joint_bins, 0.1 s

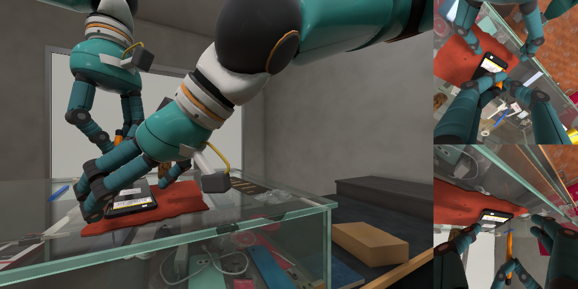R joints 115 59 -100 134 47 -48 -6, 429 -8 46, 56 46 -69, -63 77 0, 85, tips 0 -51 145, 12 51 147, -12 51 147. L joints 106 38 -65 85 -78 102 -159, 457 31 110, 0 0 -100, -64 77 1, 0, tips 0 3 143, 12 -6 145, -12 -5 145. Torso joints 484. Base. Head -22 0. Camera 191 -34 113, 92 -38 0, -38 -92 0

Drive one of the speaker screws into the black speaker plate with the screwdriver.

128 128 128 128 128 128 128 172 128 128 128 128 128 128 128 128 128 130 128 126 128 130 127 168 0 128 128 128 128 128 128 128 128 128 128 128 128 128 128 128
